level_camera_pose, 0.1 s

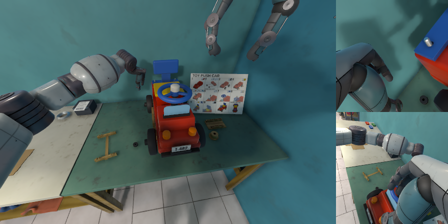R 135 52 259, -13 97 -21, -81 2 58, 53, tips 21 21 153, 34 95 155, 9 94 154. L -203 401 753, -12 99 9, -20 6 -98, 28, tips 22 -24 153, 22 -91 154, 8 -54 92. Base. Head -9 41. Camera 1414, 0 66 75, 100 0 0
R534513315487597479419502558053t500500500i500500500m500500500 L449600438488599509480506402028t500500500i500500500m500500500 B500500500 E500500

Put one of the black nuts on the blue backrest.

Rt500499500 L448614442496600506473505404024t500496500i500505500m500499501 E499500
